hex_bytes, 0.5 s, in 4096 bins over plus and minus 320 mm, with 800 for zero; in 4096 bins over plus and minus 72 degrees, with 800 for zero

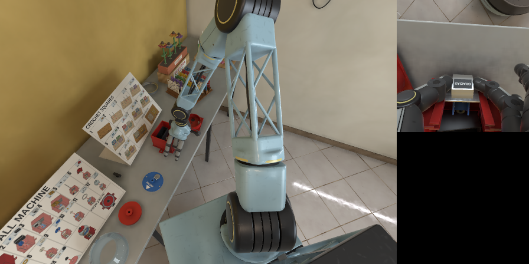R -101 878 597, -12 99 4, -40 -2 -92, 31, tips 0 -28 175, 30 94 176, 0 25 178, -30 99 175. Base. Camera 919, 0 80 60, 100 0 0

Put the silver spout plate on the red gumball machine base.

8068038067FD7FD7FFE398007C181480080080080086482280080E7FC800800800
